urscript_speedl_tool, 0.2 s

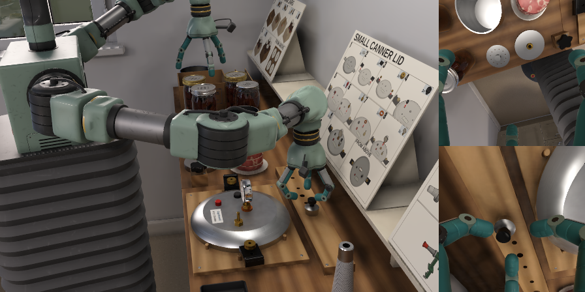R 182 604 971, 3 100 0, -73 2 68, 48, tips 0 -32 133, 28 16 133, -28 16 133. L -66 374 1376, 0 100 0, 29 0 -96, 142, tips 0 82 147, 71 -41 147, -71 -41 147. Base. Camera 673, -2 43 90, 100 5 0

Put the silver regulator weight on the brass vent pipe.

speedl(in_tool([-0.034, -0.008, 0.079, 0.00, 0.00, 0.00]), a=5) # right
rq_move(169) # right
set_thumb([0.000, 0.000, 0.000]) # right
set_index([0.000, 0.000, 0.000]) # right
set_middle([0.000, 0.000, 0.000]) # right
speedl(in_tool([0.000, 0.000, 0.000, 0.00, 0.00, 0.00]), a=5) # left
rq_move(0) # left
set_thumb([0.000, 0.000, 0.000]) # left
set_index([0.000, 0.000, 0.000]) # left
set_middle([0.000, 0.000, 0.000]) # left
set_base([0.000, 0.000, 0.00])
